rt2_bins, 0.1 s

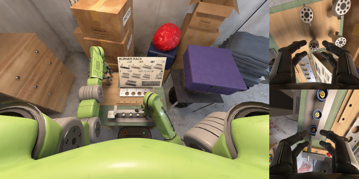R 266 -90 117, 0 0 -100, 96 27 0, 31, tips 18 -24 146, 18 23 146, -18 23 146, -18 -23 146. L 594 252 138, -1 0 -100, 98 -22 -1, 42, tips 19 29 147, 18 -29 146, -18 -29 146, -18 29 146. Base. Head 0 62. Camera 98 0 807, 47 0 -88, 0 -100 0

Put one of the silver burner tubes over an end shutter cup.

0 134 126 144 128 128 138 194 128 128 128 128 128 128 128 128 128 128 128 128 128 127 128 128 128 126 170 128 128 128 128 128 128 128 128 128 128 128 128 128 128 128 128 128
